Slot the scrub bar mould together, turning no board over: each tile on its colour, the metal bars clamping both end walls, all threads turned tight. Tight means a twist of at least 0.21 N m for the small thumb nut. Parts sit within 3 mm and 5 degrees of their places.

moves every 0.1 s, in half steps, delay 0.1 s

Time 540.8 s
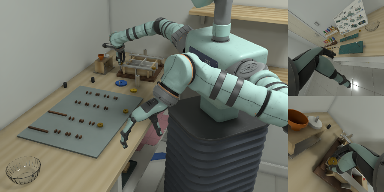C528 R467683701497600495548505588020t511522604i520555605m505555605e521615655 L502615410500600500591500542081t513510603i518411604m503410605e593591399

R503494497500530497500t505511498m500498500
R503496497498508499500t505512497
Rt505511497
Rt505510498
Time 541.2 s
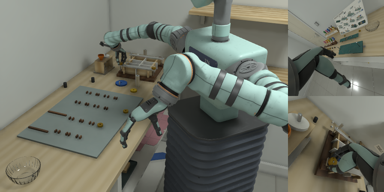C528 R467683701498600496565504576020t511522604i520555606m506555605e518617653 L502615411500600500591500542081t513510603i518411604m503410605e593590399

R501496498497494500500t502505499i499497499m500499499
R501496498499484502500t499500500i500499500m499500500
R503496497499474502500t500499500i500501500m500501500
R503496497499466502500t500499500i500502500m500502500
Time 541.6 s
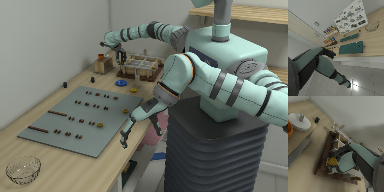C528 R467683701498600496558504581022t511521605i520556606m505555605e521615654 L502615411500600500591500542081t513510603i518411604m503410605e593590399

R501496498497450503500t500498500i500502500m501503500e546484517
R501496498499424504500t500497500i500503500m500504500
R504496498501408506500t500496500i500504500m500504500
R504496498501404506500t500498500m500502500
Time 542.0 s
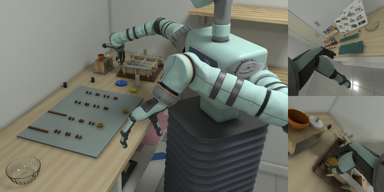C528 R467683701498600495524505597026t511519605i521558606m506558605e529611658 L502615411500600500591500542081t513510603i518411604m503410605e593591399

R503496500503424505500t501500500
R504496501502464504500i500500499
hold
R500498500t501500500
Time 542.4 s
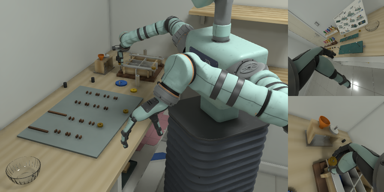C528 R468683701498600495471504596030t512518605i521561605m506561605e542611660 L503615411500600500591500542081t513510603i518411604m503410605e593591399

Rt501500500
R501496498504500498500t501506500i500496500m500495500
R501496498508500496500t501505500
R501496498508500496500t500505500m500495500
